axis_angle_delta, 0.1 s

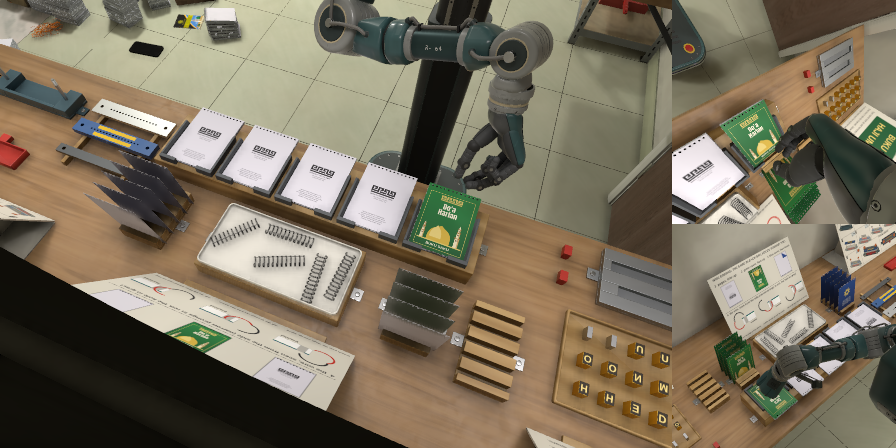R 425 125 185, 53 -44 -73, -8 82 -56, 11, tips 15 34 124, 23 59 125, 7 60 125, -10 40 66, -22 40 59. Base. Camera 935 83 817, -46 -18 -87, -38 93 1

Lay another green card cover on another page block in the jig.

position: 2.7 0.0 1.2; rotation: 0.45 -0.01 -0.89 19.0; gripper: 1.1; thumb: 0.0 0.1 0.1; middle: 0.0 0.0 0.0; little: 0.0 0.0 0.0
base: 0.0 0.0 0.0
